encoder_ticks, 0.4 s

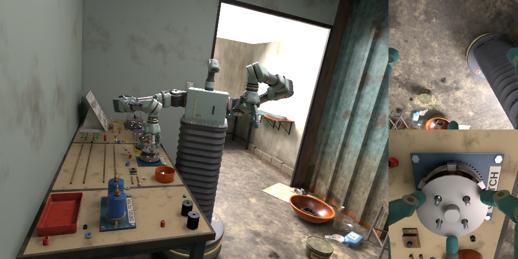R joints 69 60 -69 130 -138 121 120, 377 -275 88, 1 1 -100, 8 100 1, 79, tips 0 -48 146, 42 23 147, -42 22 146. L joints 123 37 -101 89 -108 125 -82, 495 216 343, 0 0 -100, 0 -100 0, 142, tips 0 82 147, 71 -41 147, -71 -41 147. Torso joints 388. Base. Camera 1654 51 550, -97 -7 -24, -10 99 13
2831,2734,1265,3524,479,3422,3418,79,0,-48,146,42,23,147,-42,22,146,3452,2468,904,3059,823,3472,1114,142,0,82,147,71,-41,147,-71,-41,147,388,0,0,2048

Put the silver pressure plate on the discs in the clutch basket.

2813,2732,1261,3521,467,3405,3423,64,0,-33,144,18,11,141,-18,10,140,3452,2469,904,3059,823,3471,1114,142,0,82,147,71,-41,147,-71,-41,147,388,0,0,2048
